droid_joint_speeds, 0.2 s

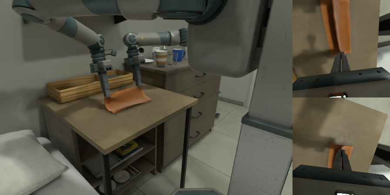R joints 70 25 -81 92 -96 96 -24, 563 -99 836, -23 0 -97, -97 -1 23, 3. L joints 92 25 -115 93 103 -71 -27, 565 120 838, -23 0 -97, -97 -1 23, 4. Torso joints 715. Base. Camera -176 597 1160, 65 -67 -37, -72 -70 -1

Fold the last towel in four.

[-0.05, -0.20, -0.04, -0.64, 0.13, 0.06, -0.41, 0.96, -0.23, -0.16, 0.07, -0.63, 0.26, -0.23, -0.48, 0.96, 0.001, 0.000, 0.000, 0.00]
